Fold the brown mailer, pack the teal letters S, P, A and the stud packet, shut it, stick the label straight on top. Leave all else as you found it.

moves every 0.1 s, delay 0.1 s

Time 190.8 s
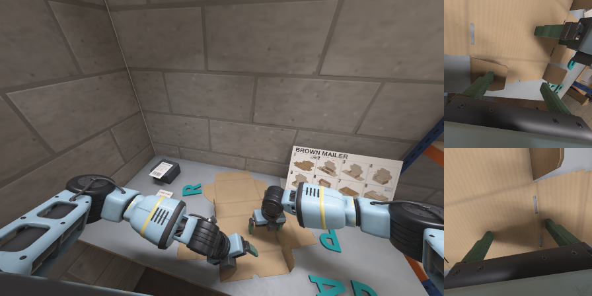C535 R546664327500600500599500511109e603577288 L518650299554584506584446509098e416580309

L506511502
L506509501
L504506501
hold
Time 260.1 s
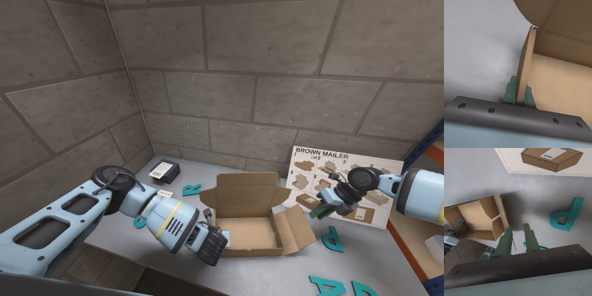C535 R588633325464593499593536504025e636553260 L493660323499585552600499503009e428576312

R512534501500500500503
R504534500499500501500
R492524501500500502508
R485515500500500502500
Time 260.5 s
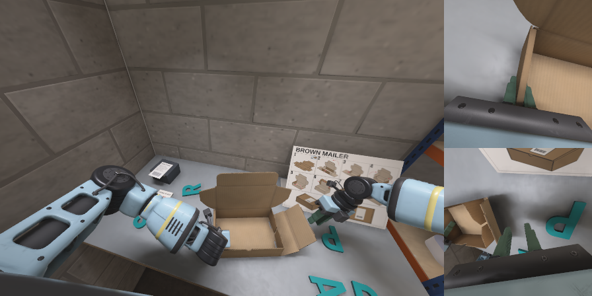C535 R590645325463593498593537504034e634558261 L493660323499586552600500503009e428576312

R483508500500501503516
R483503500500500504500
R482501499500500506518e498502503
R478498499500500508500
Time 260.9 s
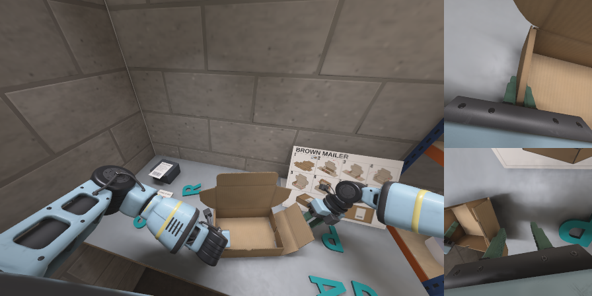C535 R582648325459591498591542504059e633561264 L493660323499585552600499503009e428576312

R474496499500500509512
R470497499500500508500
R467500499500500507500
R465503499500500505500
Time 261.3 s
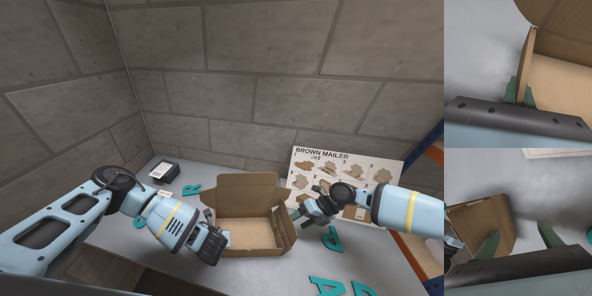C535 R571647324448585498585552503078e632563265 L493660323498585552600500504009e428576312

R467505499500500503491e490503512
R467506498503500499500
R469506498507500495496
R475505497508500493500
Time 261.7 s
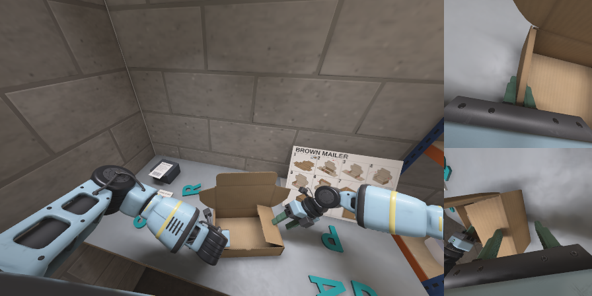C535 R557648324446584501584554505064e628564270 L493660323498586551600500504009e428576312

R487504499508500493496
R495503500508501493500
R497504499507501493496
R498504500507501493500
